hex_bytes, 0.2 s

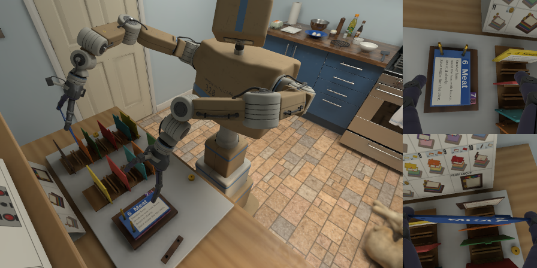R -509 514 646, -44 80 -40, -59 8 80, 126, tips 0 -84 140, 0 83 140. L -179 599 417, -51 81 -29, -72 -21 66, 126, tips 0 72 146, 0 -71 147. Base. Camera 786, 2 67 74, 100 -4 0

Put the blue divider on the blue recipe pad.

6E46766CB76873DA9E00080080080080080080081597668A6138DB64D017800800800800800800800800800
